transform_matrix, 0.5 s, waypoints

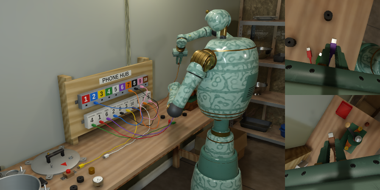R 507 -247 386, 31 -29 -91, -69 -72 0, 14. L 306 15 114, 5 -50 -86, -99 -10 0, 14. Base. Camera -655 1543 818, 62 -72 -32, -76 -65 -2
right matrix: 0.652 -0.694 0.306 0.507 -0.631 -0.720 -0.288 -0.247 0.420 -0.005 -0.907 0.386; gripper: 0.014
left matrix: 0.087 -0.995 0.053 0.306 -0.859 -0.102 -0.501 0.015 0.504 -0.002 -0.864 0.114; gripper: 0.014
base: 0.000 0.000 0.000

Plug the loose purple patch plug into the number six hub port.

right matrix: 0.652 -0.694 0.306 0.507 -0.631 -0.720 -0.289 -0.246 0.421 -0.004 -0.907 0.386; gripper: 0.000
left matrix: 0.544 -0.775 0.321 0.384 -0.669 -0.632 -0.391 0.136 0.506 -0.002 -0.862 0.224; gripper: 0.000
